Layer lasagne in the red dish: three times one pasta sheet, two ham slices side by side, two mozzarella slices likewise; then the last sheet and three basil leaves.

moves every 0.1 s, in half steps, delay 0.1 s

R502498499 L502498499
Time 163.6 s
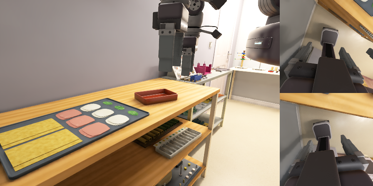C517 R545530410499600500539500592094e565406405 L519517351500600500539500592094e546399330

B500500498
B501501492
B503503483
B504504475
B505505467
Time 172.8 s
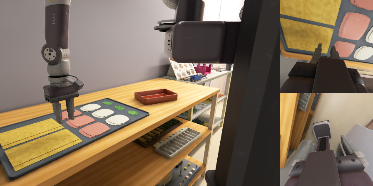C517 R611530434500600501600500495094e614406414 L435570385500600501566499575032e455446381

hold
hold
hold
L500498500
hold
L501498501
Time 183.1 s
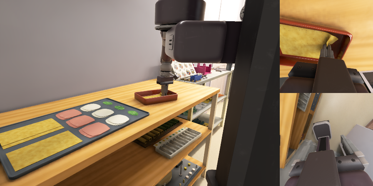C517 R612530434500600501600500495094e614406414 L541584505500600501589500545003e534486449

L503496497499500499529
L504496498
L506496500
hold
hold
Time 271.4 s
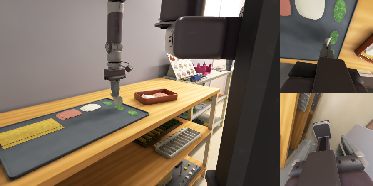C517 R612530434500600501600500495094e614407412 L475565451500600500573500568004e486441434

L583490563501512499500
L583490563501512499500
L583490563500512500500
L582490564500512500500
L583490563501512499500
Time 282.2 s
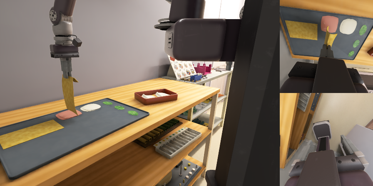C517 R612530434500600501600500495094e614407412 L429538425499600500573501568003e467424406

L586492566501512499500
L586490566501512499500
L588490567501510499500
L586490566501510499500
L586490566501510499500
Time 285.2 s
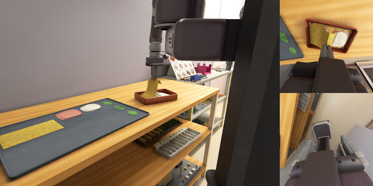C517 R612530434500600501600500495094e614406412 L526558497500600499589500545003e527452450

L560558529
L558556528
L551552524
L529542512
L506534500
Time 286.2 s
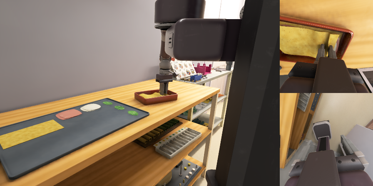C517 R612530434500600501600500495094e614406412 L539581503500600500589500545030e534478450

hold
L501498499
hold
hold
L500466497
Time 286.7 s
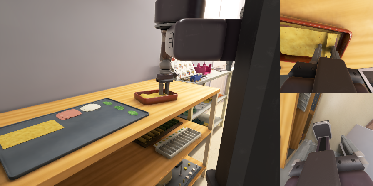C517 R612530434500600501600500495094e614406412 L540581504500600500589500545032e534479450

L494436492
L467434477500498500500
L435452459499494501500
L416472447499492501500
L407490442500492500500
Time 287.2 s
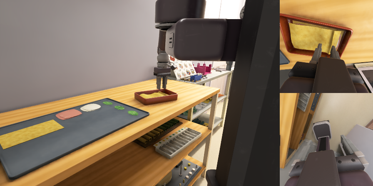C517 R612530434500600501600500495094e614406412 L531569498500600501588500547032e527458451

L403500441499492499500
L403500441497490500500
L404500439499490501500
L406500441499492501500
L406500441499492501500
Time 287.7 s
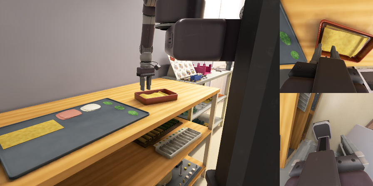C517 R612530434500600501600500495094e614406412 L505569483501600500584499555032e509451447

Re500500500 L404500439499492501500e428486482
L404500439500492500500
L406500441501490501500
L406500441500490503500
L407500442499492501500
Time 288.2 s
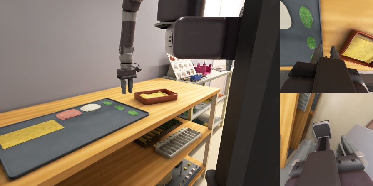C517 R611530434500600501600500495094e614407412 L478569468501600501579499561032e489449439

L407500442499492501500
L406500441499492501500
L406500441499492501500
L404500442499490501500
L406500441499490501500
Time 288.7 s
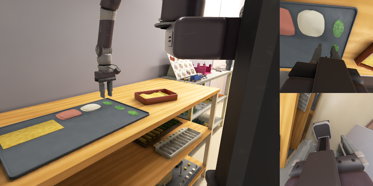C517 R611530434500600501600500495094e614407412 L452570453501600500574499567032e472451427

L404502442500490503500
L404506442500490503500
L407514442500490500500
L410528445
L417542448500498503500
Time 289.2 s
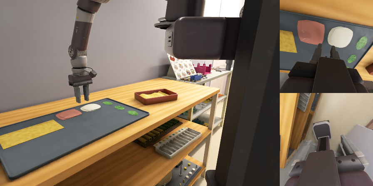C517 R612530434500600501600500495094e615407412 L424574436501600500567499574032e459461413

L437546460
L457542473
L479526484
hold
hold
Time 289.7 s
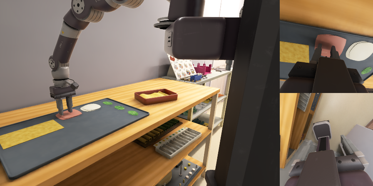C517 R611530434500600501600500495094e615407412 L414583430500600500567500574032e456474408

hold
L503506497
L504514496
hold
L503502497500500500500
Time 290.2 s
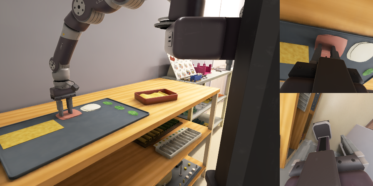C517 R612530434500600501600500495094e615407412 L414584430500600500567500574032e456475408

hold
hold
L501502499500500500490
L503504500500500500490
L506504500500500500490
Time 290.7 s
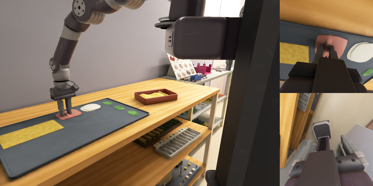C517 R612530434500600501600500495094e614407412 L414584430500600500567500574014e456476408

L506504500500500500490
L506504500500500500495
hold
L506504500
L506504500499500499495
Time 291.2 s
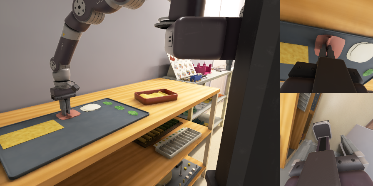C517 R612530434500600501600500495094e614407412 L415584430499600500567500574003e456475408

hold
L506502500
hold
hold
L513474503
L525444511
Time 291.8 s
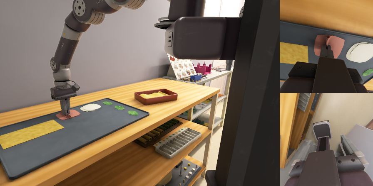C517 R611530434500600501600500495094e615407412 L416583431500600500567500574003e456473409

L541424523
L559422530
L575436542501506499500
L587458550501512499500
L593476552499514499500
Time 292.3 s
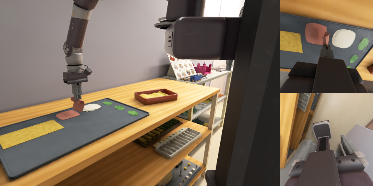C517 R612530434500600501600500495094e615407412 L432567441499600500570500571003e463451417

L594486554499512499500
L594490554501512499500
L594490554501512499500
L594488554501512499500
L597490554501512499500
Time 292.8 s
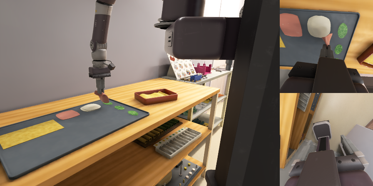C517 R612530434500600501600500495094e614407412 L459564457499600500578501562003e478445430

L596490555501510499500
L596490555501510499500
L594490557501512499500
L596490555499514499500
L596492555499512499500
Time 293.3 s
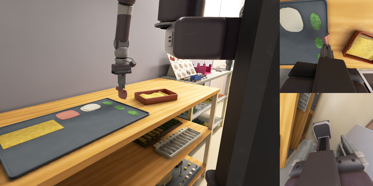C517 R612530434500600501600500495094e614407412 L484562472499600499584501554003e495443441

L596496555501510499500
L596498555501508499500
L596498555501508499500
L594500554501508499500
L591500554501508499500
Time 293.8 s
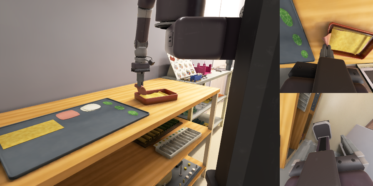C517 R612530434500600501600500495094e614406412 L509562487500600499588501547003e513447448

L578502545501506499500
L559502533501504499500
L532498518
hold
L501498499
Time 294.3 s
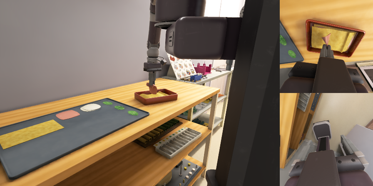C517 R612530434500600501600500495094e614406412 L520563493500600500589500545003e521451450

hold
hold
L494512495
L484530488
L476538484501502501500
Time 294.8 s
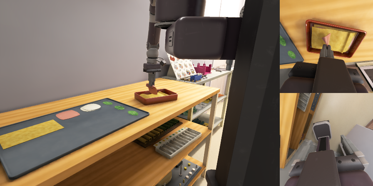C517 R612530434500600501600500495094e614406412 L518566492500600500589500545003e520453450

L474534485
L472530483
L472528483
L478528486
L485524492
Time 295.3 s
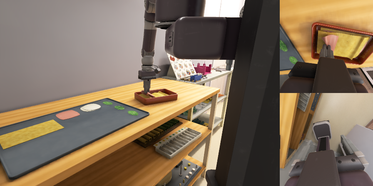C517 R612530434500600501600500495094e614406412 L511575489500600500590500545003e515460450

L498522496
L509520502500500500513
L508514499
L503504500500500500516
L497500497
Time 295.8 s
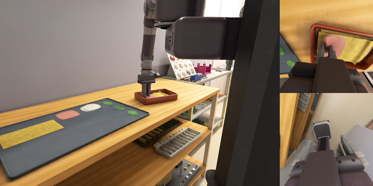C517 R612530434500600501600500495094e614406412 L511580489500600500590500545032e516465450

L496498496
hold
hold
L500468497
L495440493
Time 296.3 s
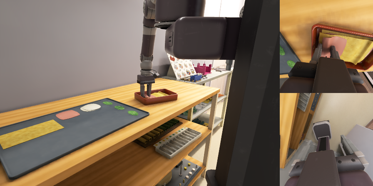C517 R612530434500600501600500495094e614407412 L510578489500600500589500545032e515462450

L469440478501496501500
L441456458500492500500
L422476450500490500500
L413494442500490500500
L410502442500490500500
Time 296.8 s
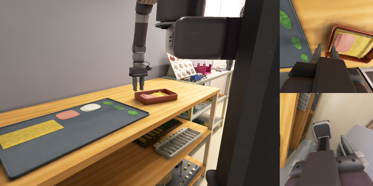C517 R612530434500600501600500495094e614407412 L494568479500600501586499550032e504450445

L411502440497490500500
L413500442499488501500
L413502442500488500500
L411502440500490500500
L411502440499490501500
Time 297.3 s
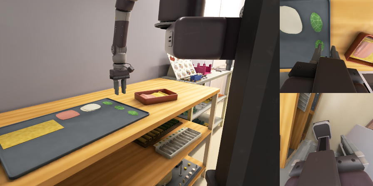C517 R612530434500600501600500495094e614407412 L470569463501600501581499559032e485449436

L413500442499490501500
L411500443499488501500
L411502443500488503500
L413502442500490503500
L413502442499490501500
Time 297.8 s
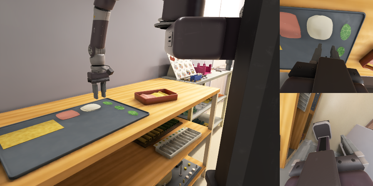C517 R611530434500600501600500495094e615407412 L445570448500600501574499567032e470452424

L411504440499488501500
L411510443499488501500
Re501500499 L414518443501488501500e453538456
L419530447501492501500
L426542451
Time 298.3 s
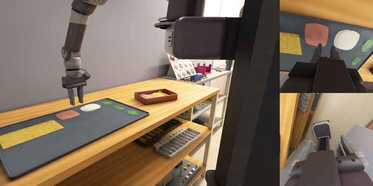C517 R611530434500600501600500495094e615407412 L420576432501600501567499574032e457462411

L442546462
L462540474
L481524486
hold
hold
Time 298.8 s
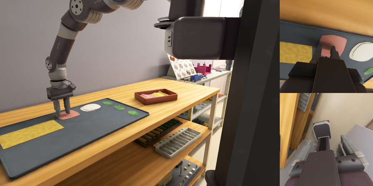C517 R612530434500600501600500495094e615407412 L412584427500600501567499574032e455475406

hold
hold
hold
L503506497500504500500
L504512498500506500500
L503508500
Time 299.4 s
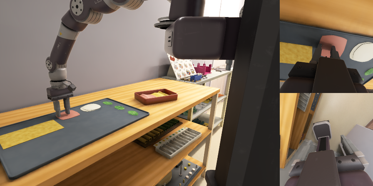C517 R611530434500600501600500495094e615407412 L413585427500600500569499573032e455477406

L503502500500502500500
hold
L503502500500500500500
hold
hold
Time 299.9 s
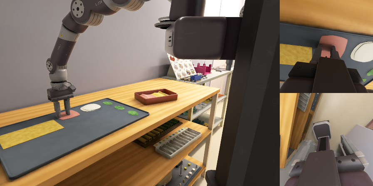C517 R612530434500600501600500495094e614407412 L412585427500600500570500572032e455477406

L503504500
L503504500500500500490
L503504500500500500490
L503504500500500500490
hold
hold
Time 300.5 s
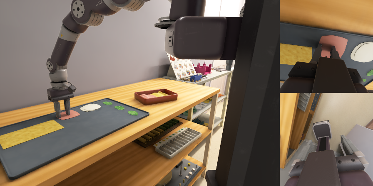C517 R612530434500600501600500495094e614407412 L412585428500600500570500572027e455477406

hold
L504504501500500500491
hold
L506504500500500500503
L506504500500500500495
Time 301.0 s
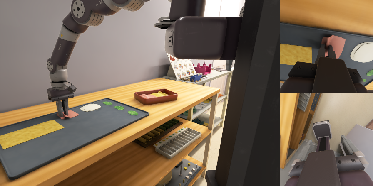C517 R612530434500600501600500495094e614407412 L413585428499600500570500572016e455477406

hold
L506504500
hold
hold
L506504500
hold
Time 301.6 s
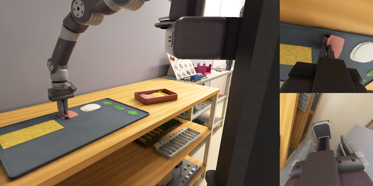C517 R612530434500600501600500495094e615407412 L413585428499600500570501572007e455477407

hold
L506504500501500499495
hold
L506504500
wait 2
L514474505
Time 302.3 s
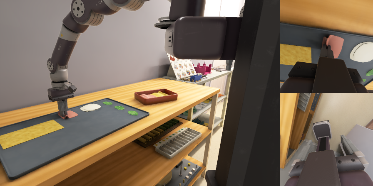C517 R612530434500600501600500495094e615407412 L413585428500600500570500572003e455477407

L526442513
L541422523
L563420532
L581436542499506499500
L590460550499510499500
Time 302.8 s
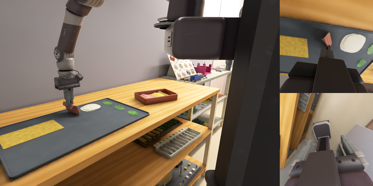C517 R612530434500600501600500495094e615407412 L426568436499600500571501571003e460454414

L596480555501510499500
L598488555501508499500
L598492555500508497500
L598492555500508497500
L601492555500510500500
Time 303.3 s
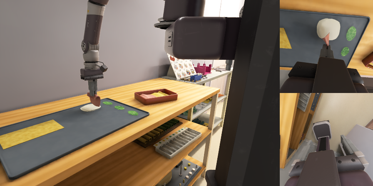C517 R611530434500600501600500495094e614407412 L449565449500600500576500565003e473446427

L600490556500510500500
L600490556501508499500
L598492555501508499500
L598492555501508499500
L598492555501508499500
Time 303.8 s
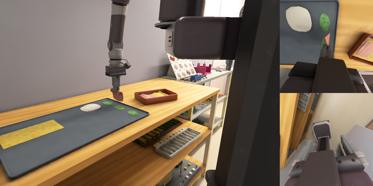C517 R612530434500600501600500495094e614407412 L475564465499600500581501559003e492443439

L600492556501508499500
L600492556501508499500
L598490555501510499500
L597492556501510499500
L600494556501510499500
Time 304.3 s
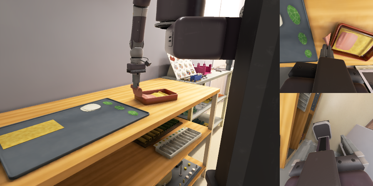C517 R612530434500600501600500495094e614407412 L501562480499600500585501552003e511445446

L600496556500508500500
L598498555500506500500
L599498558501506499500
L598502555
L595502552501504499500
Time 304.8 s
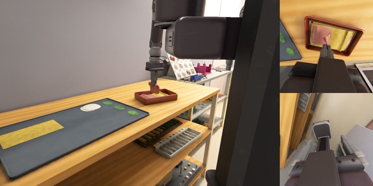C517 R612530434500600501600500495094e614407412 L528562496499600500588501547003e529453451

L579502546501504499500
L560502535501504499500
L534500516
hold
hold
